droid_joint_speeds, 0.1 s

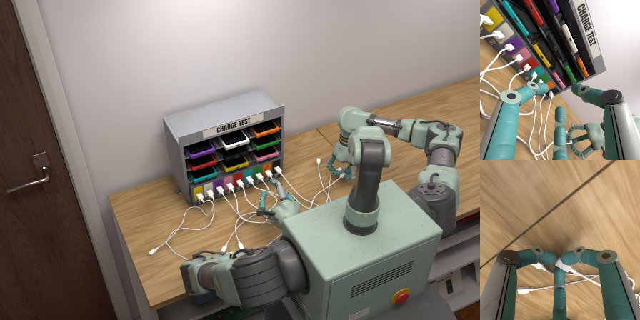R joints 71 50 -80 88 110 -103 -44, 524 -337 18, 0 0 -100, -40 92 0, 12, tips 0 -15 131, 11 5 131, -13 7 131. L joints 45 13 -95 124 -4 -124 -59, 465 -38 138, 99 -15 -2, 1 -1 100, 43, tips 0 29 146, 26 -15 147, -26 -15 147. Torso joints 391. Base. Camera -544 495 1253, 69 -30 -66, -42 -91 -3

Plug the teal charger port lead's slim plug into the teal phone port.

[0.19, -0.24, -0.05, 0.14, 0.25, -0.28, -0.12, 1.00, 0.000, 0.000, 0.000, -0.007, 0.009, -0.004, 0.000, 0.000, 0.000, 0.00, 0.00, 0.00, 0.00, 0.00, 0.01, 0.00, 0.69, 0.000, 0.000, 0.000, 0.000, 0.000, 0.000, 0.000, 0.000, 0.000, 0.000, 0.000, 0.000, 0.00]
